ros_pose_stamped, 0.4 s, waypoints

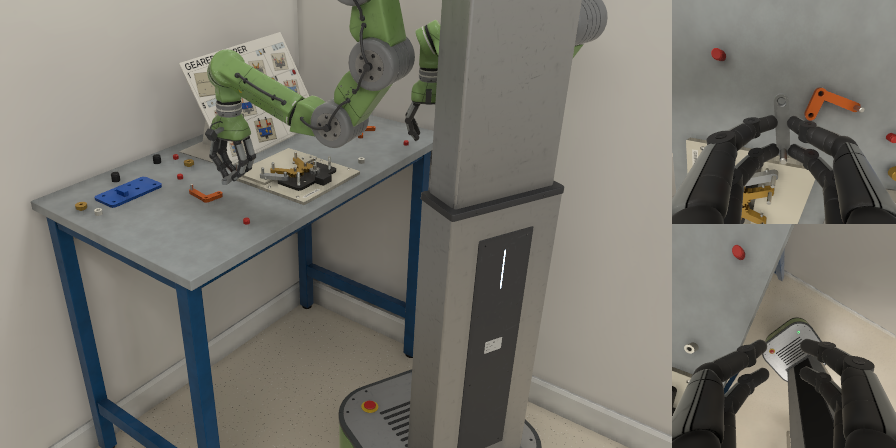R 344 -144 89, 0 0 -100, -59 -81 0, 36, tips 19 -26 147, 18 26 146, -18 26 147, -18 -26 147. L 380 389 73, 0 1 -100, 80 59 1, 9, tips 18 10 146, 18 -15 146, -18 -13 146, -18 13 146. Base. Camera -1126 855 776, 79 -39 -48, -45 -90 -1
right_pose: {position: {x: 0.3437, y: -0.1439, z: 0.0895}, orientation: {x: -0.951, y: 0.308, z: 0.002, w: 0.001}}
right_gripper: {position: 0.0363}
right_thumb: {thumb_x: 0.0185, thumb_y: -0.0260, thumb_z: 0.1469}
right_index: {index_x: 0.0184, index_y: 0.0263, index_z: 0.1463}
right_middle: {middle_x: -0.0184, middle_y: 0.0265, middle_z: 0.1467}
right_ring: {ring_x: -0.0184, ring_y: -0.0261, ring_z: 0.1466}
left_pose: {position: {x: 0.3801, y: 0.3890, z: 0.0734}, orientation: {x: -0.450, y: -0.893, z: -0.006, w: 0.004}}
left_gripper: {position: 0.0093}
left_thumb: {thumb_x: 0.0181, thumb_y: 0.0104, thumb_z: 0.1459}
left_index: {index_x: 0.0184, index_y: -0.0149, index_z: 0.1458}
left_middle: {middle_x: -0.0184, middle_y: -0.0127, middle_z: 0.1459}
left_ring: {ring_x: -0.0184, ring_y: 0.0125, ring_z: 0.1456}
base: {forward: 0.0000, left: 0.0000, turn_left: 0.000}

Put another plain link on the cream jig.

right_pose: {position: {x: 0.3437, y: -0.1439, z: 0.0895}, orientation: {x: -0.951, y: 0.309, z: 0.002, w: 0.001}}
right_thumb: {thumb_x: 0.0185, thumb_y: -0.0253, thumb_z: 0.1469}
right_index: {index_x: 0.0184, index_y: 0.0264, index_z: 0.1463}
right_middle: {middle_x: -0.0184, middle_y: 0.0263, middle_z: 0.1467}
right_ring: {ring_x: -0.0184, ring_y: -0.0260, ring_z: 0.1465}
left_pose: {position: {x: 0.4315, y: 0.2726, z: 0.0731}, orientation: {x: -0.242, y: -0.970, z: -0.001, w: 0.003}}
left_gripper: {position: 0.0000}
left_thumb: {thumb_x: 0.0180, thumb_y: -0.0157, thumb_z: 0.1305}
left_index: {index_x: 0.0184, index_y: 0.0226, index_z: 0.1231}
left_middle: {middle_x: -0.0184, middle_y: 0.0246, middle_z: 0.1225}
left_ring: {ring_x: -0.0184, ring_y: -0.0224, ring_z: 0.1237}
base: {forward: -0.0001, left: 0.0001, turn_left: 0.000}
